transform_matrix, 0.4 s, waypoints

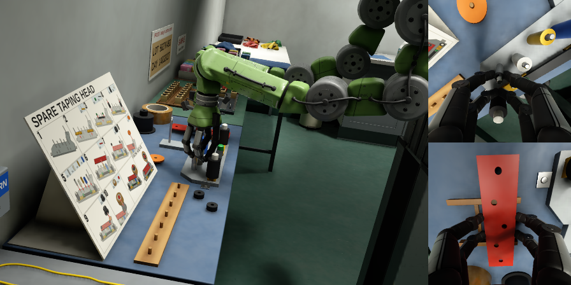R 572 -263 20, -1 0 -100, 1 100 0, 51, tips 18 -33 146, 18 34 146, -18 34 147, -18 -33 146. L 526 76 64, -1 0 -100, -61 -79 1, 10, tips 18 12 145, 18 -14 146, -18 -7 146, -18 4 147. Base. Camera 416 1180 525, 7 -93 -35, -98 -12 13
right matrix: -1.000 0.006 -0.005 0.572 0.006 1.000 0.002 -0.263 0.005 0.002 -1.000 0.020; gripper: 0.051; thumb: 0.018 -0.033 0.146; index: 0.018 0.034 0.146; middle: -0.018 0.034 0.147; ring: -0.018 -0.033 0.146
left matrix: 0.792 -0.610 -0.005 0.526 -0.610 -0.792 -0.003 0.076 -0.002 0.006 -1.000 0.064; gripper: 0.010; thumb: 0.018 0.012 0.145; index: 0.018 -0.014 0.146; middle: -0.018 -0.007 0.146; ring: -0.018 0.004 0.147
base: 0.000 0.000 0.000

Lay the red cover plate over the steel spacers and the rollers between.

right matrix: -1.000 0.006 -0.005 0.571 0.006 1.000 0.001 -0.263 0.005 0.001 -1.000 0.029; gripper: 0.036; thumb: 0.018 -0.015 0.141; index: 0.018 0.010 0.139; middle: -0.018 0.009 0.140; ring: -0.018 -0.008 0.139
left matrix: 0.797 -0.603 -0.006 0.527 -0.603 -0.797 -0.003 0.076 -0.003 0.005 -1.000 0.064; gripper: 0.000; thumb: 0.018 0.009 0.144; index: 0.018 -0.010 0.145; middle: -0.018 -0.003 0.144; ring: -0.018 -0.001 0.145
